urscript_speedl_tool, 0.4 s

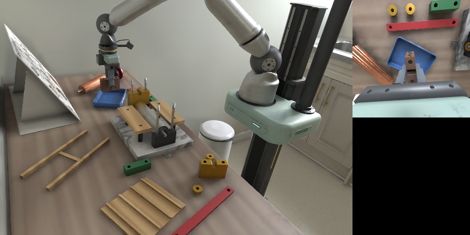R -238 420 974, 0 100 0, 53 0 -85, 22. Base. Camera 506, 4 50 86, 100 -8 0

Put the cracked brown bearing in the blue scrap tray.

speedl(in_tool([0.002, -0.002, 0.022, 0.00, 0.00, 0.00]), a=5)
rq_move(255)
set_base([0.000, 0.000, 0.000])
